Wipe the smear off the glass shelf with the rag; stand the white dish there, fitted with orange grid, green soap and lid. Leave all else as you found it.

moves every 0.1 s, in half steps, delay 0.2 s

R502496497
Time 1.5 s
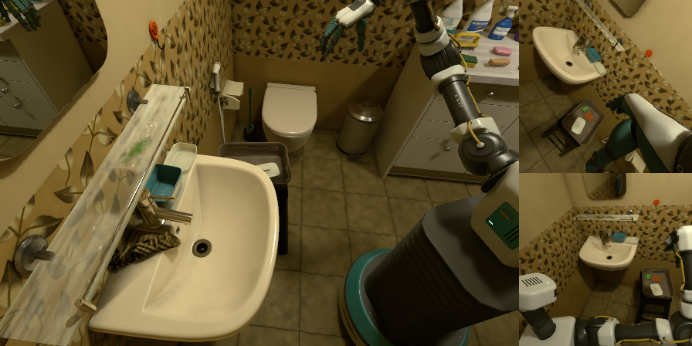C550 R566601457500600500404500473096t515488623i521606624m504606625r487607622l472604602e646607457

hold
Ri501500500r500489501l500498501
R503496500i502500500m501500500r500458494l502476507
Ri502500500m502500500r502437467l506446496
Rm502500500r503450448l507439468
Rr502477457l505462455
Rl501489465
Rl500500486
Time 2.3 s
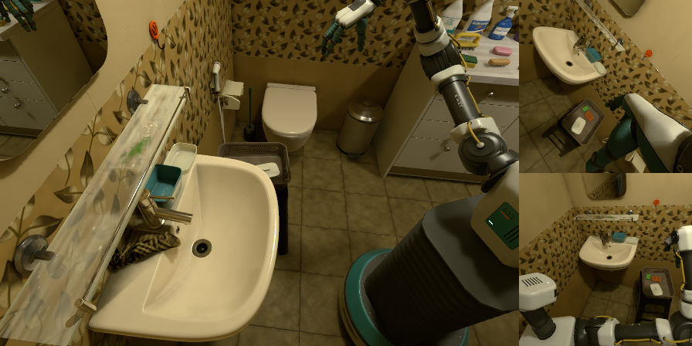C550 R566601457500600500404500473096t515488623i523605624m506606625r489543590l477549597e646607457

Rr500500498l500502495
R501496496r500500498l500501497
R490498490502504501500r500500498
R475502480502510504500r500500498
R458508466504514505500l501500499
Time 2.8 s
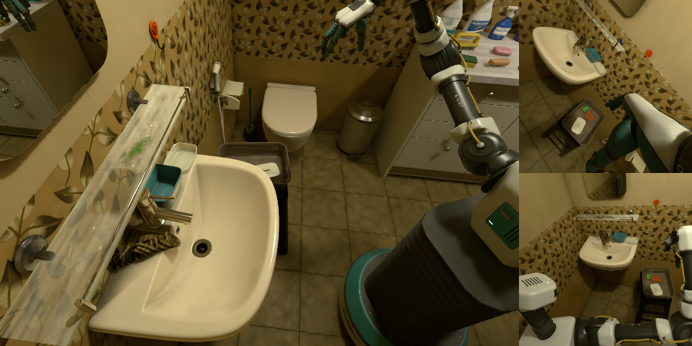C550 R566601456500600500404500473096t515488623i523606624m506606625r490539569l478539561e646607457

R442512450503518509500
R434516434504518515500r500501499
R429522416502518518500
R428524401497514522500r500501499
R435526387493508524500
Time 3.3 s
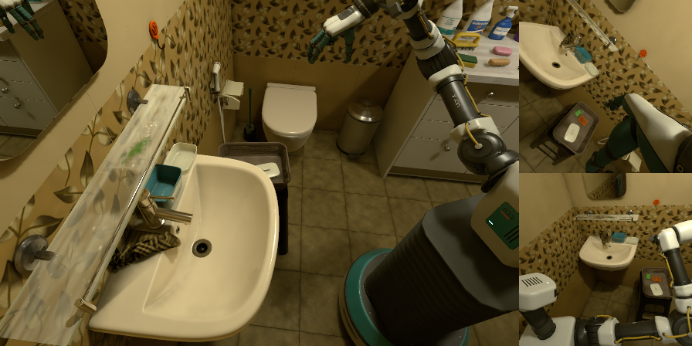C550 R553604446494600503401494485096t515488623i523606624m506606625r490539567l479539560e642608457

R447528373489500526500
R462528366484494526500
R476528366482490522500
R493524378480488518500
R506520394481488513500
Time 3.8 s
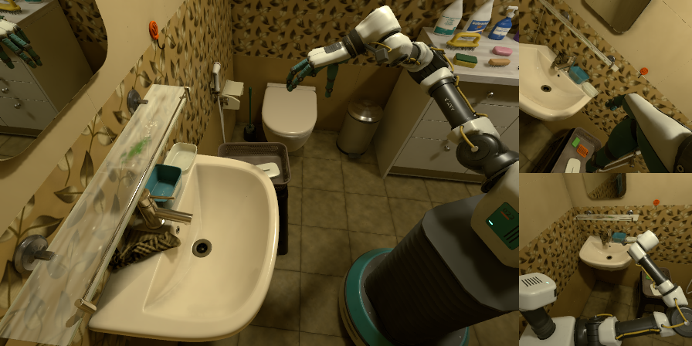C550 R537613416473596497404473491096t515488623i523606624m506606625r490540566l479539560e636611456

R511514415484488509500
R510508444489490505500
R506500470493494503500
hold
hold
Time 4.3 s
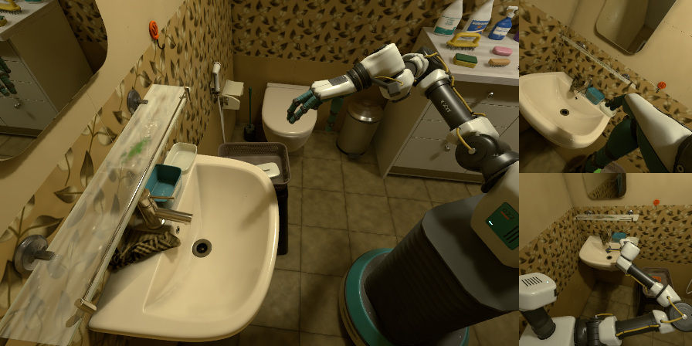C550 R537619390465592480408462487096t515488623i523606624m506606625r490540566l479539560e633613456

hold
hold
hold
R503492495
hold
hold
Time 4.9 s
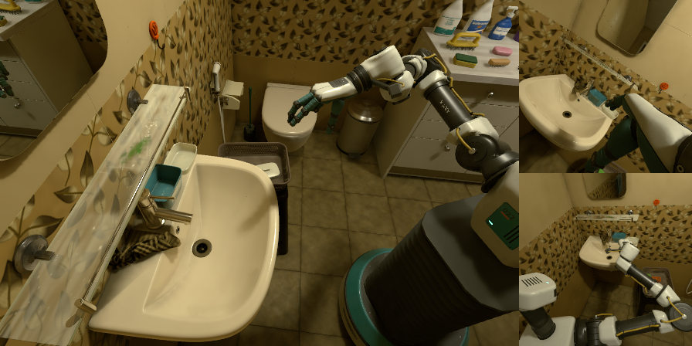C550 R537619389465591478409461486096t515488623i523606624m506606625r490540566l479539560e632614456

hold
hold
B503497506
B511491518
B522483535
B531475549
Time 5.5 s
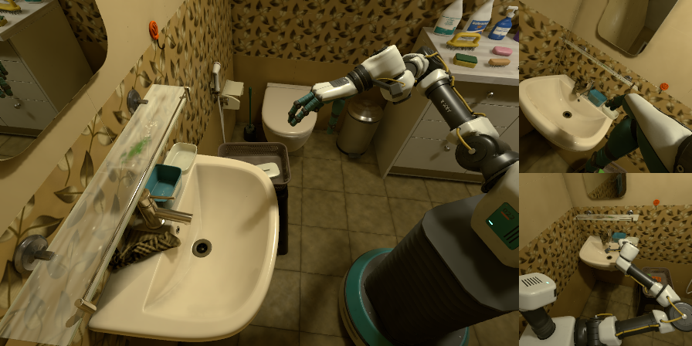C550 R537618388465591478409461486096t515488623i523606624m506606625r490540566l479539560e632612456

B538470560
B542468566
B543467568
B541469565
R506492495 B537472559
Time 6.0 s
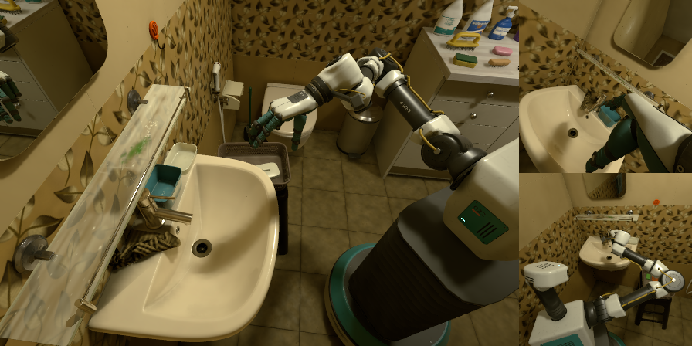C550 R509619368470591472413462469096t515488623i523606624m506606625r490540566l479539560e590612451

B530477549
B521483535
B510492517
hold
hold
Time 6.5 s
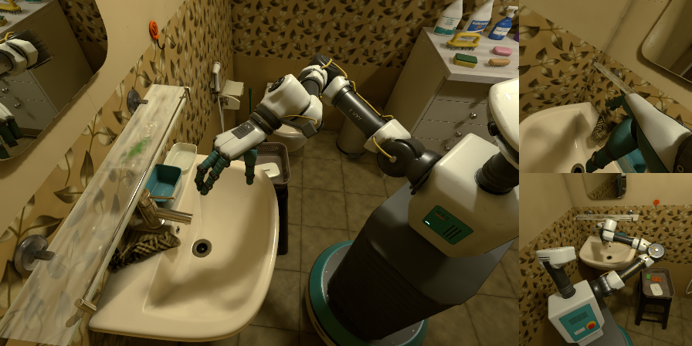C550 R485619339476591467421462452096t515488623i523606624m506606625r490540566l479539560e548611438

hold
hold
hold
hold
hold
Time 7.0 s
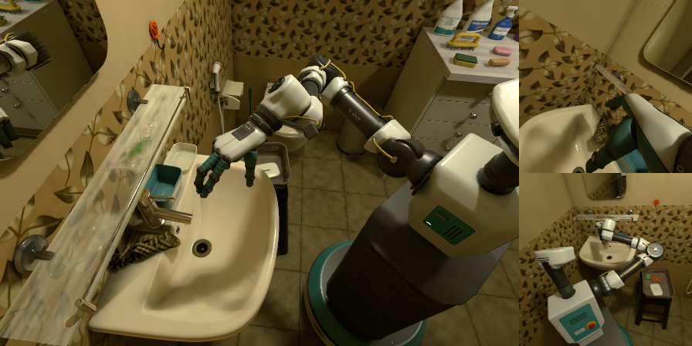C550 R486618338476591466422461451096t515488623i523606624m506606625r490540566l479539560e547612437

hold
hold
hold
R501494498
R503484500e502494501
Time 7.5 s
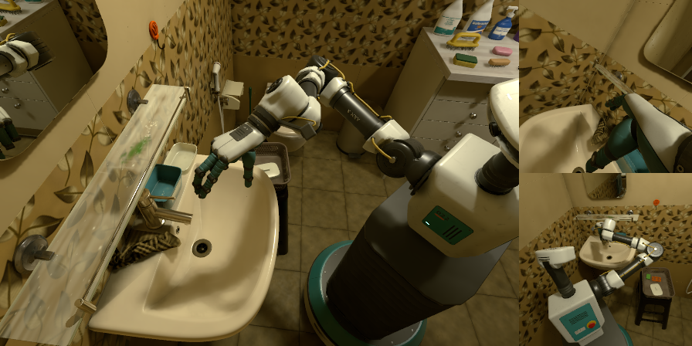C550 R485618338476591466422461451096t515488623i523606624m506606625r490540566l479539560e547612437

R507468500499500502500e507470505
R507452500e517438507
R506444499e525412506
R503442500e523408502
R504448498e517422500
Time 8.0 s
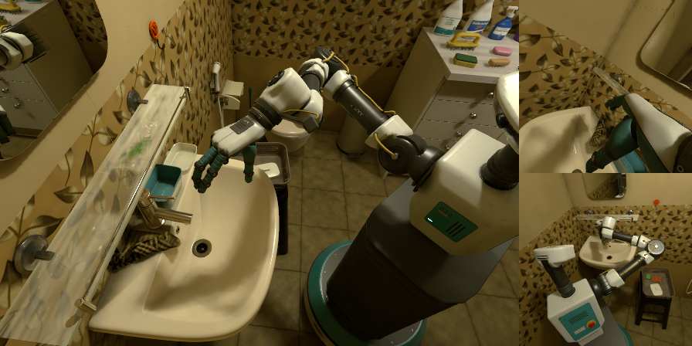C550 R485613338476591466422461452096t515488623i523606624m506606625r490540566l479539560e550603438

R501454498e512436501
R500458497e507444500
R500456497e507442500
R502454497e508436499
R502454497e508438499
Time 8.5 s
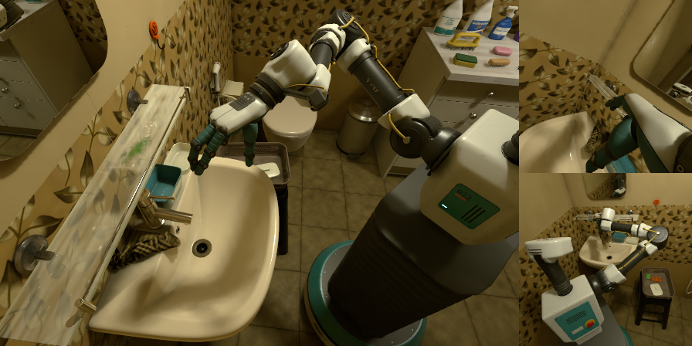C550 R486600339476591466422461452096t515488623i523606624m506606625r490540566l479539560e555580438

R502458497e507444497
R500464497e504452498
R500474497500500500500e497466500
R500486497e492484504
R502496497500500500500
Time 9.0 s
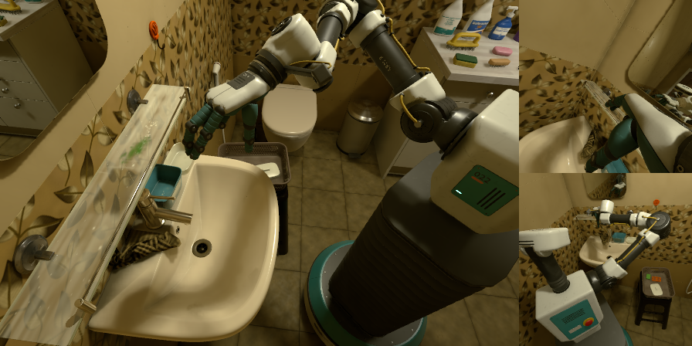C550 R485589338476591466422461451096t515488623i523606624m506606625r490540566l479539560e558562436

R502500497
hold
hold
R503494500500500500500
R503502500501502498500
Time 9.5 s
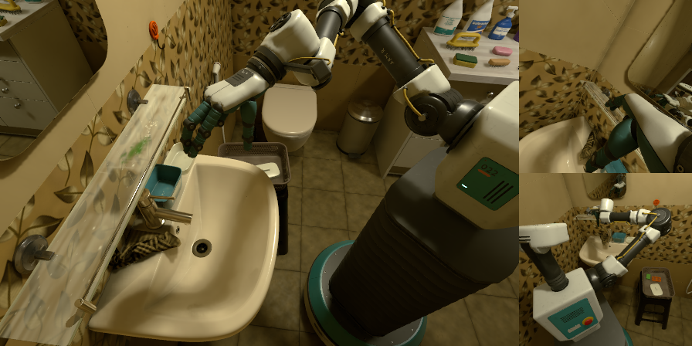C550 R485589338476591466422461451096t515488623i523606624m506606625r490540566l479539560e557560436

R500520503502504497500
R499546504505508493500
R497570508505514489500
R498584513505518489500
R501590516505522489500
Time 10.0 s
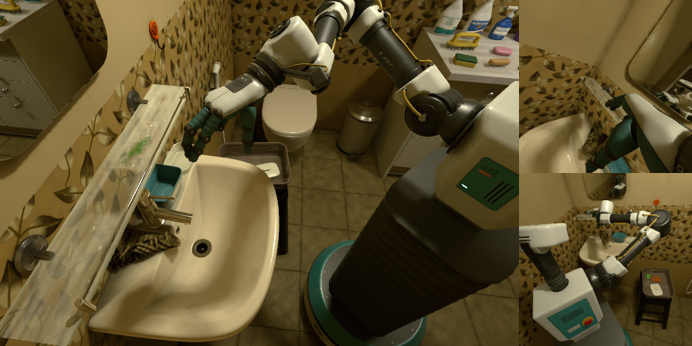C550 R485594339478592469419464453096t515488623i523606624m506606625r490540566l479539560e555564437

R506590516504524491500
R510580517503524492500
R511566515502524494500
R510548514501520496500
R508530510501514498500
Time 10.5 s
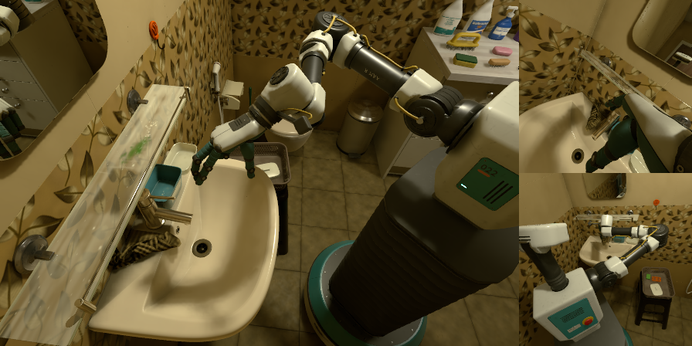C550 R485618344481595476408474470096t515488623i523606624m506606625r490540566l479539560e548586439

R506514502
R504500498500502500500
hold
R501496498
hold
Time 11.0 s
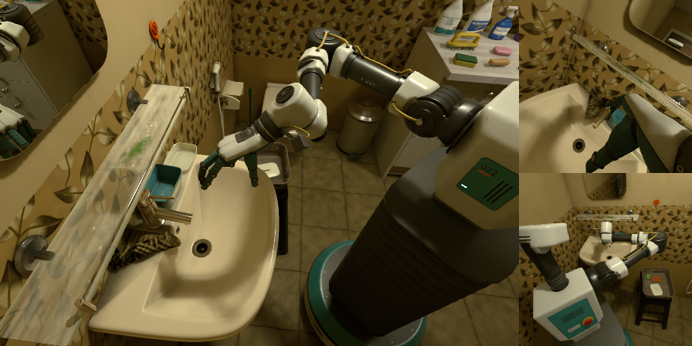C550 R486626346480596478405476480096t515488623i523606624m506606625r490540566l479539560e547594439

B498498504
B494491516
B489483531
B487479538
B488481535
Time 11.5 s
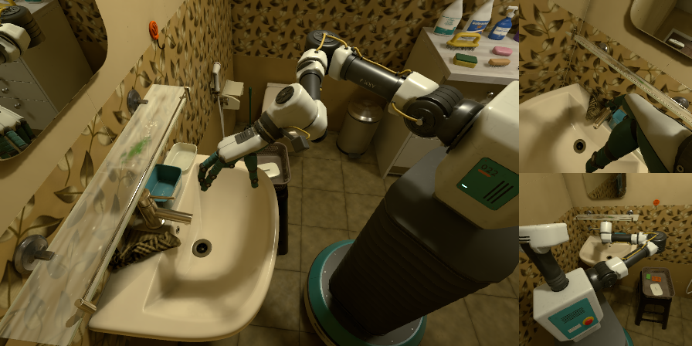C550 R486626344481596478405476478096t515488623i523606624m506606625r490540566l479539560e545595439

B492487523
hold
hold
hold
hold
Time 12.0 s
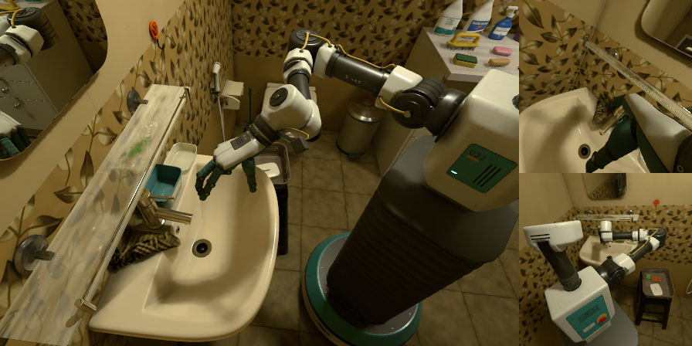C550 R486626341483595475408476469096t515488623i523606624m506606625r490540566l479539560e535594439

R497498500
hold
hold
hold
hold
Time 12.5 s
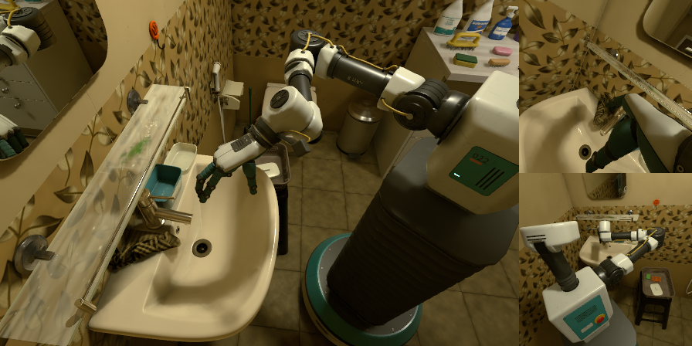C550 R486626339483596476408476469096t515488623i523606624m506606625r490540566l479539560e535594438

R488508511502506501500t500501501i500499501m500498500
R472518527500512503500t500501500i500497501m501500500
R463524533502514504500t500510502i500493502m500494500r500500499l500500499
R465522529504514505500t500504501i501497500m500496500l500499500e506632470
R470514525507514505500t500508502l500500499e506642446
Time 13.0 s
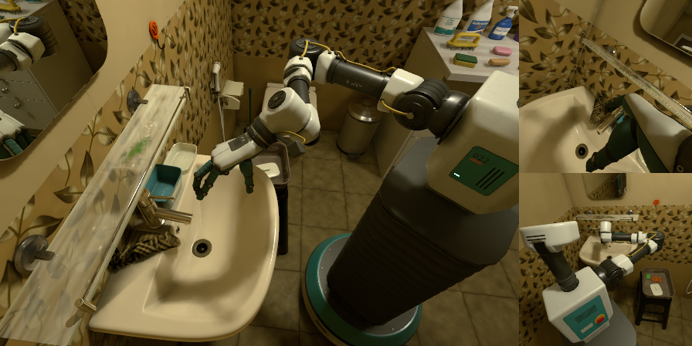C550 R483628342481596477407475473096t515489623i523604625m506605625r490540566l479539560e535605438

R477508516507512505500t500501500i501503499m500497500l500500501
R479500510508512506500i500503498
R484494501511512505500t500500499i500503498m500496500
R495484487515508503500i500503498m500498500
R501478474517508504500t500502500i500504498m500497500
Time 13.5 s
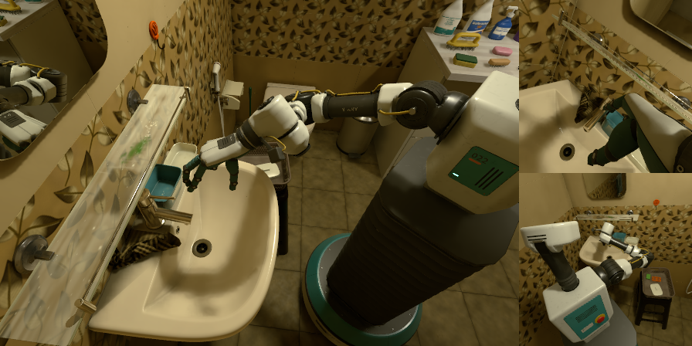C550 R474632349475596484405473482086t515496625i524596627m506599625r490540566l479539560e537637424

R495482465517508504500
R484494457518512503500t500506501i500506498m500498500l500500499
R465516449517516500500t500518501i501500500m500492500r500500498l500500498
R447536439516520499500t500504500i501498498m500495500r500500501l501500500
R437552439513522499500i501497498r500500501
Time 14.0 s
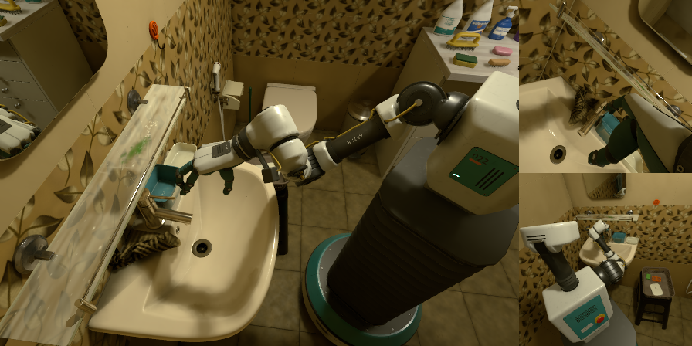C550 R471630343473596499405473487082t515499625i523595627m506596625r490540566l478539560e539655380

R432558443510522500500t500495499i500497498m500499500
R437558451507520500500t500504500i500505500m500496500
R445550459504516501500t500516499i499500501m500492499r500500497l500500498
R456542469504514501500t500502500i500498500m500499500r500501500l500500499
R466530479502510501500t500508500i500490500m500497500r500500499l500500499
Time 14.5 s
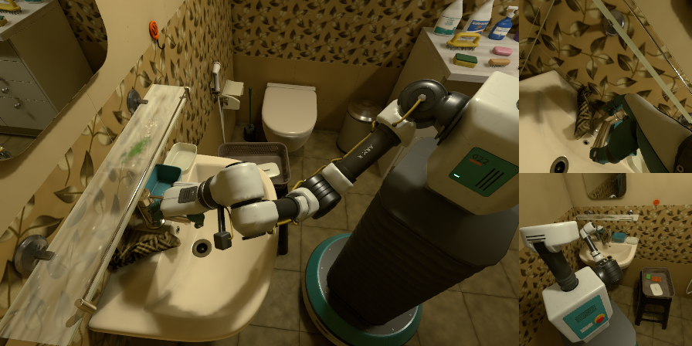C550 R456643328477596515403477501071t515505625i524593626m506589625r490540566l479539560e544651355

R482516490499506502500t500491500i500497499m500504501r500500502l500500501
R495504497499502502500m500503500
Rr500500501
hold
hold
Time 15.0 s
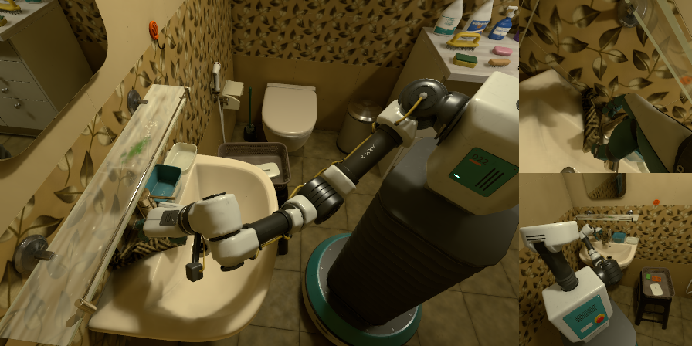C550 R448651323479596518403477508065t515508625i523588626m506588625r490540566l479539559e543647350

hold
R503496502
R502496504
hold
hold
hold
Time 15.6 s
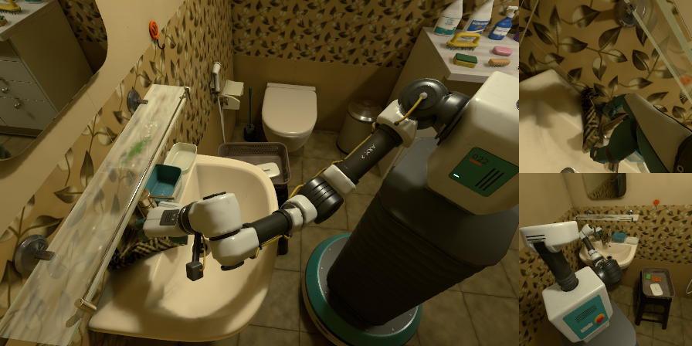C550 R448651324478596518403477508069t515505624i523589626m506589625r490540566l479539559e543647350

R479516502500502497500t500501500i500499500m500499500
R455536505502504494500i500501500
R448544508500504493500t500508500i500497500m500497500r500500499
R455542508500502493500t500503500i500496500m500497500r499500500
R468540507500502493500t500510500i500495500m500495500r500500499l500500499
R479534505500500493500t500499500m500498500r500500501l501500500
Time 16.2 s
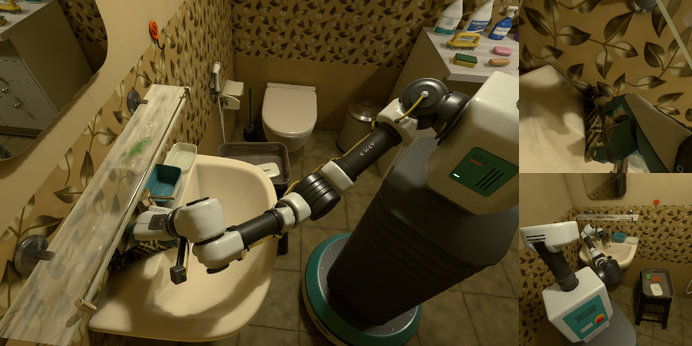C550 R440658324483597519402481510066t515507624i523589626m506588625r490540566l479539559e539642350

R488526504499500494500i500499500
R493520503499500494500l500500501
R499510502
hold
hold
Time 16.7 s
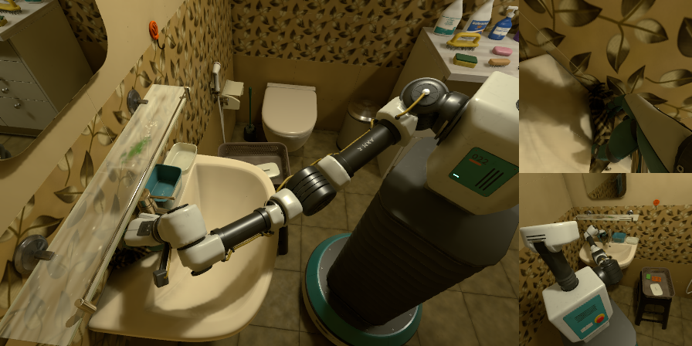C550 R434668326490598519401487511059t515510624i523584626m506584625r490540566l479539560e535635349

Rt500505500i500495500m500495500
hold
Rt500505500i500495500m500495500
Rt500504500i500495500m500495500
Rt500504500i500495500m500495500
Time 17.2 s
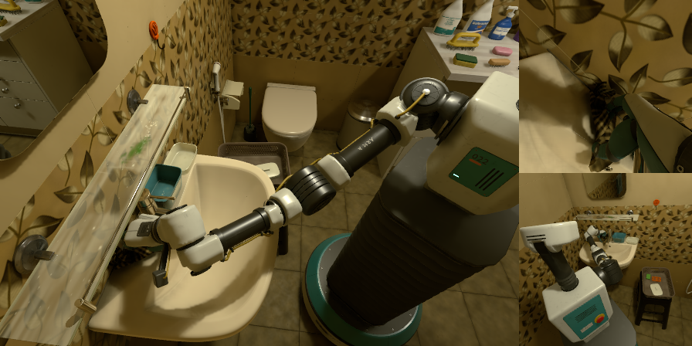C550 R434668326490598519401488511052t515513624i523580626m506580625r490540567l478539560e535635349

Rt500504500i500495500m500495500
Rt500504500i500495500m500495500
Rt500505500i500495500m500495500
Rt500505500i500495500m500495500
Rt500505500i500494500m500495500
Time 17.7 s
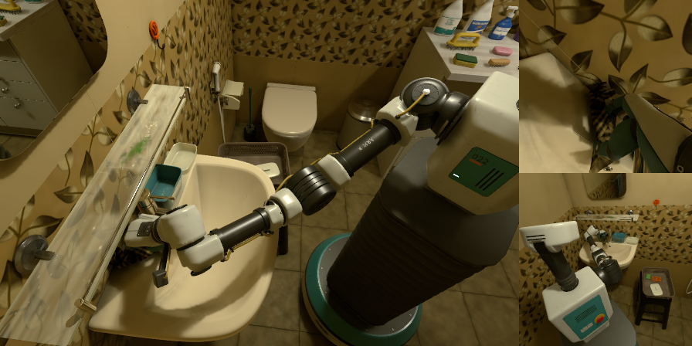C550 R434668326490598519401488511040t515517625i523573626m506573625r490540567l478539560e535635349

Rt500505500i500494500m500495500
Rt500501500i500494500m500495500
Ri500494500m500495500
Ri500494500m500495500
Ri500494500m500495500
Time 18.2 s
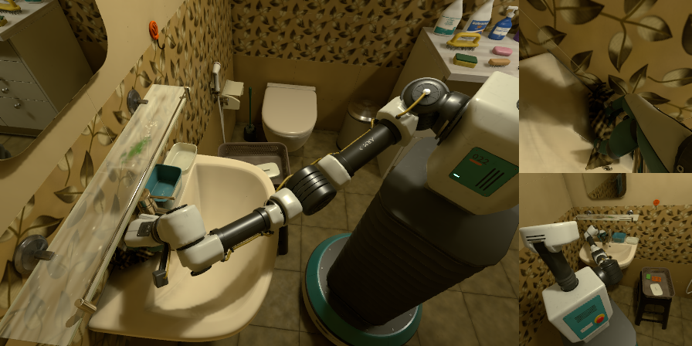C550 R434668326490598519401488511029t514519625i523564626m506565625r490540567l478539560e535635349

Ri500494500m500495500
Ri500494500m500495500
Ri500493500m500495500
Ri500493500m500495500
Ri500493498m500495500
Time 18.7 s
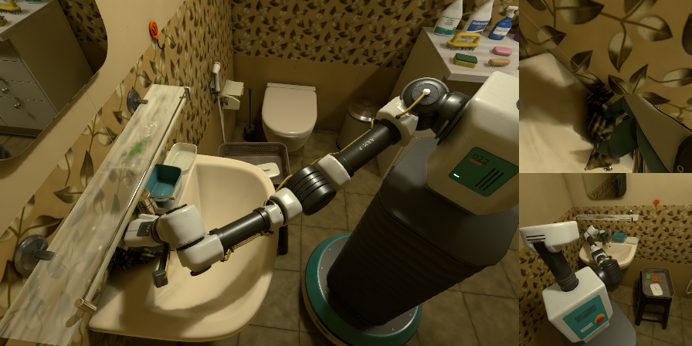C550 R434668326490598519401488511021t514519625i524555626m506557625r490540567l478539560e535635349

Rm500495500
Rm500495500
Rt501505499
Rt502520496i498496498m499494496r500500498l501500499
Rt503528493i497492497m499491494r500500497l501500497
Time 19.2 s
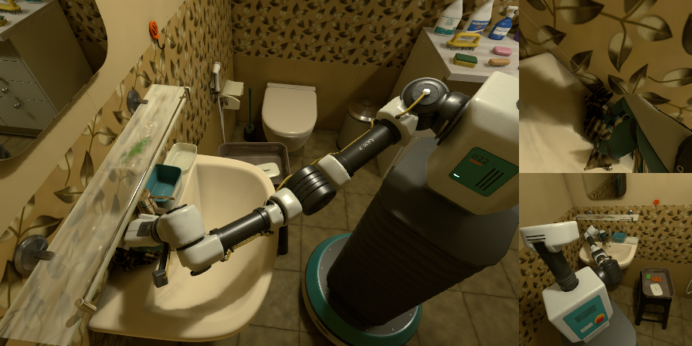C550 R434668326490598519401488511014t514519625i524547624m506550626r490540567l478539560e535635349

Rt502522495i498495498m500495496
Rt501512497i499496498m500497499r500500497l500500497
Rt501513497i498494498m500496499r500500497
Rt501516495i498494497m499494498l500501498
Rt502518495m499493497r500501498
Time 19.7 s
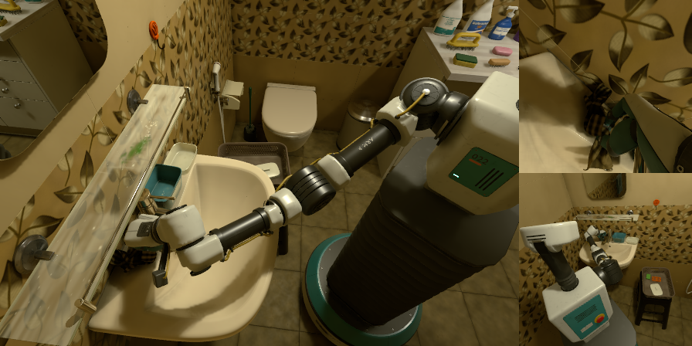C550 R434668326490598519401488511000t515531623i522544623m506545623r490540563l479539556e535635349

Rt502518494i498492496m499492496l500501499
Rt502519494i497491496l500500499
Rt501519493m500492495r500501499
Rt502521493
R506496499t502522492i497489495m500492495r500501499
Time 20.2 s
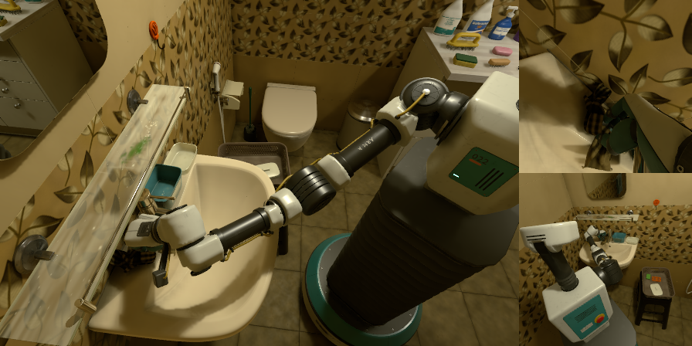C550 R434668326490598519401488511000t516533623i523546624m504544623r490541560l478540554e535635349

Rt502523492i497488495m500491495l500501499
Rt502524491i497487494m499490494r500500499
Rt502526490r500500499
Rt502527489m499489493
Rt503528488i495488494m498489493r500501499l501500499
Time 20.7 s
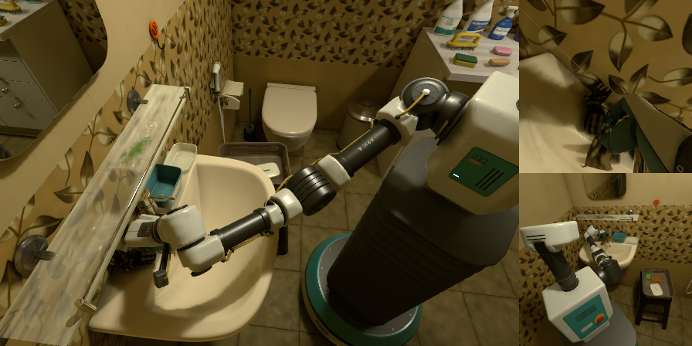C550 R434668325490598519401488511000t516533624i524545624m506544624r490542559l478541553e535635349

Rt503529487i495487493m498488492
R509478501499500504500t503530487i495486493r500500499
R518452498499500512500t503531486
R532434496499500519500m498487492r499500499l500500499
R546428493500498522500t503532485i494484492m498487491
R565434491495498521500t504533484i494483491m498486490r500501499
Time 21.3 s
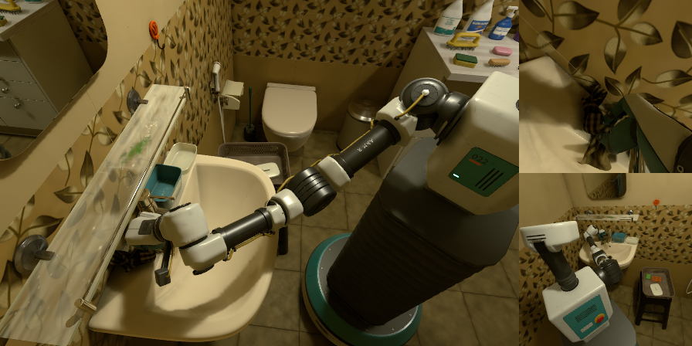C550 R435664325486597518402484511000t516534624i523547624m506544624r490542558l479541552e537638350

R579446492492498519500t504534483r500501499
R592456491491496516500t504535483m498486490l500501499
R601458492490496515500
R594444495489496512500r500500499
R579422499491496509500
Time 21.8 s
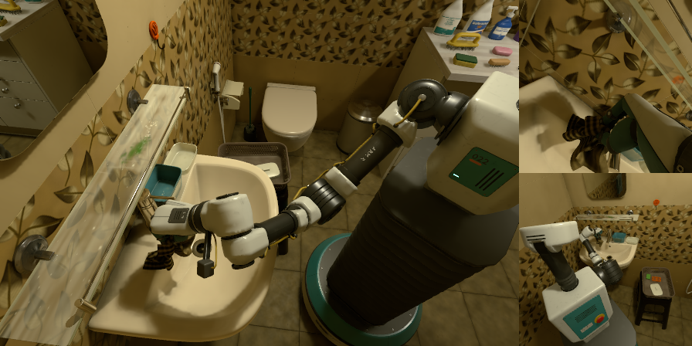C550 R452649323468594513406467510000t516534623i524546624m506544624r490543557l478541551e548653352

R557404503494498505500
R538394505497500505500
R524386507
R516384509500498500500
R509382511
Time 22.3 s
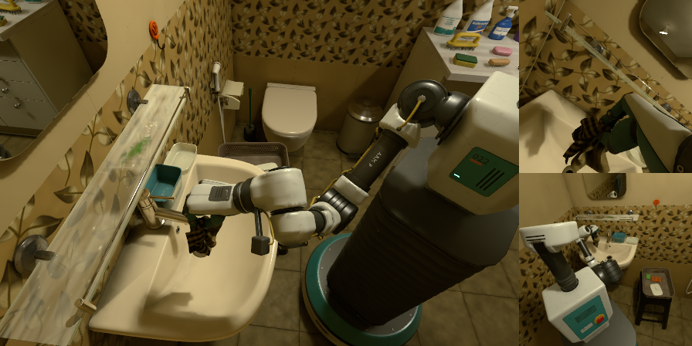C550 R470628323460591505409460511000t516534623i524546624m506544624r490543556l478542551e554655346

R504384512500500500500
R496386512
R488386514500500500500
R477390516500500497500
R464392516498500496500
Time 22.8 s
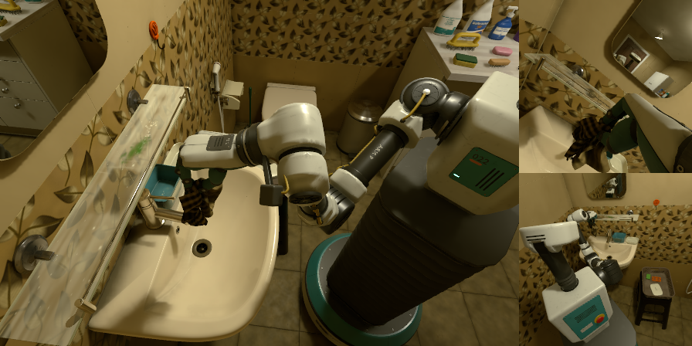C550 R471598326460592505409460510000t516534623i524546624m506544624r490543556l478542551e543634337

R443408516499500494500
R424430515499500492500
R409462515499500492500
R402492512499500492500
R411528509498500489500
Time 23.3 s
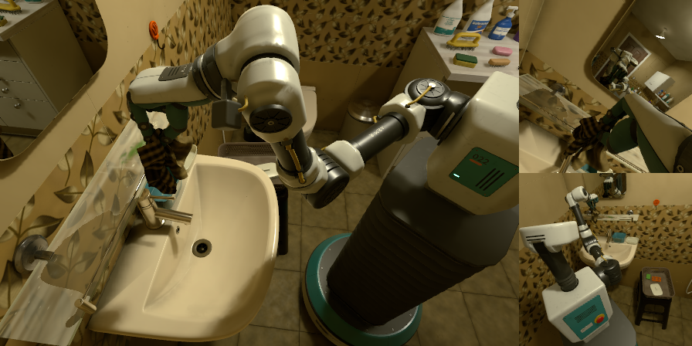C550 R458574330465594504407465510000t516534623i524546624m506544624r490543556l478542551e532606338

R427560507496500488500
R448578505498500489500
R469582503499500492500
R486574500499500494500
R493566500499500494500
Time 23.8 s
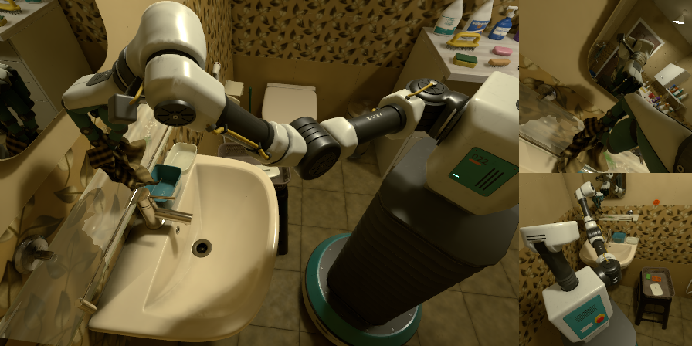C550 R436584332477597503403477511000t516534623i524546624m506544624r490543556l478542551e527596346

R497552500499500494500
R502544501
R503528500500500497500
R503510500
hold
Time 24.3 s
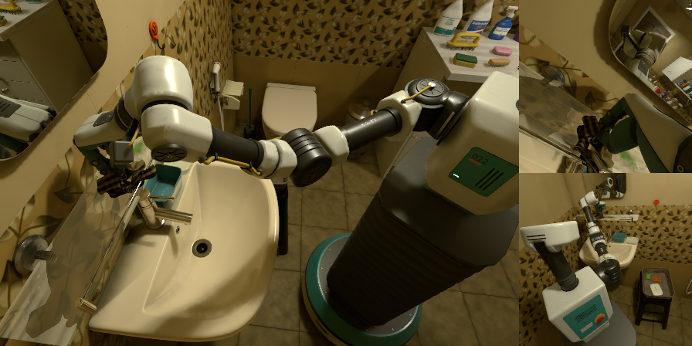C550 R434601332482598502402482511000t516534623i524546624m506544624r490543556l478542551e526607349

hold
R505496506
R504502525
R504508547
R507508561
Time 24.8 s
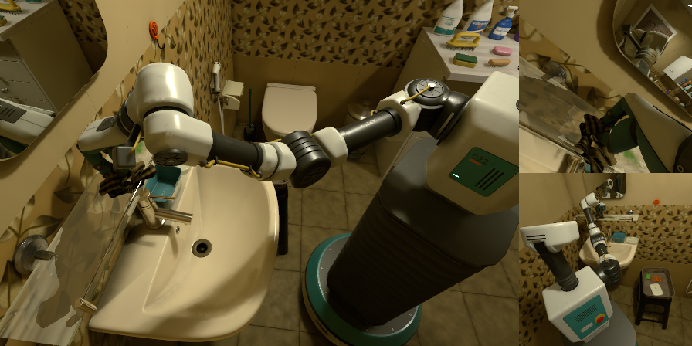C550 R434603333483598502402483511000t516534623i524546624m506544624r490543556l478542551e526608349

R510506570
R510504573
R511504571
R511504571
R510504573
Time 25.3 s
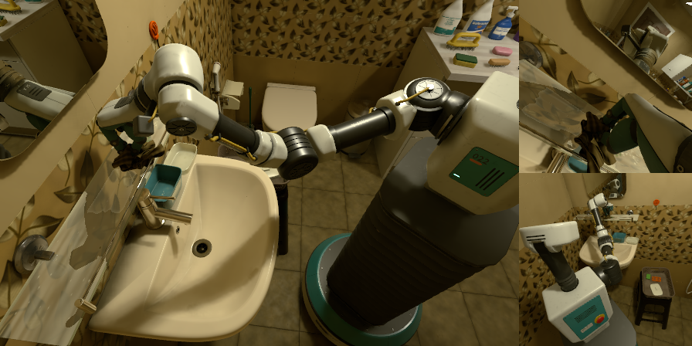C550 R435604350482598501402482511000t516534623i524546624m506544624r490543556l478542551e523615360

R509504572
R504502564
R489502526
R475502483
R478502444
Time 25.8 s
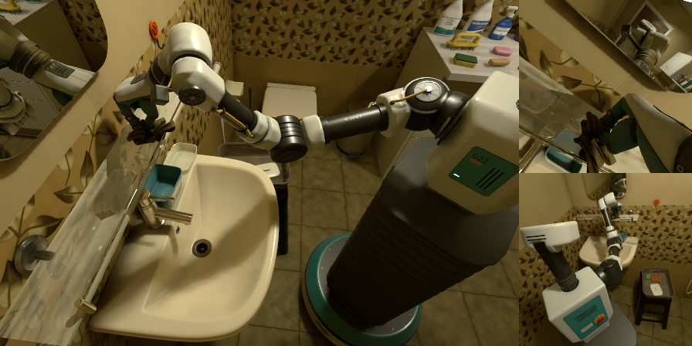C550 R436603368482598502402482511000t516534623i524546624m506544624r490543556l478542551e520620376

R487502428
R495502423
R495502426
R495502426
R495502423
